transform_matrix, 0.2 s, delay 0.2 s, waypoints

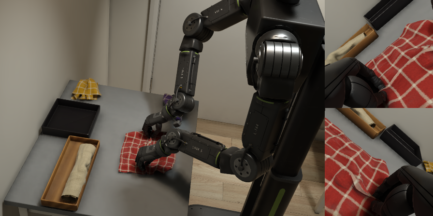R 385 -76 11, 2 7 -100, 100 2 3, 0, tips 13 36 102, 17 48 104, 3 48 104, -11 45 102, -23 46 92. L 380 75 11, 3 -7 -100, -100 -2 -3, 0, tips 14 -38 102, 17 -48 105, 3 -47 104, -11 -44 102, -23 -46 91. Base. Camera 286 1093 1111, 5 -78 -63, -98 -15 11
right matrix: -0.024 0.999 0.024 0.385 0.997 0.022 0.071 -0.076 0.071 0.025 -0.997 0.011; gripper: 0.000; thumb: 0.013 0.036 0.102; index: 0.017 0.048 0.104; middle: 0.003 0.048 0.104; ring: -0.011 0.045 0.102; little: -0.023 0.046 0.092
left matrix: 0.022 -0.999 0.030 0.380 -0.997 -0.024 -0.068 0.075 0.069 -0.028 -0.997 0.011; gripper: 0.000; thumb: 0.014 -0.038 0.102; index: 0.017 -0.048 0.105; middle: 0.003 -0.047 0.104; ring: -0.011 -0.044 0.102; little: -0.023 -0.046 0.091
base: 0.000 0.000 0.000

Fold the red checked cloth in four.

right matrix: -0.020 0.999 0.026 0.385 0.997 0.018 0.071 -0.076 0.071 0.027 -0.997 0.018; thumb: 0.015 0.050 0.096; index: 0.017 0.039 0.101; middle: 0.004 0.046 0.103; ring: -0.011 0.046 0.102; little: -0.023 0.047 0.092
left matrix: 0.016 -1.000 0.025 0.381 -0.997 -0.018 -0.069 0.076 0.069 -0.024 -0.997 0.018; thumb: 0.015 -0.050 0.096; index: 0.017 -0.037 0.101; middle: 0.003 -0.044 0.103; ring: -0.011 -0.043 0.102; little: -0.023 -0.045 0.091
base: -0.001 0.000 0.000
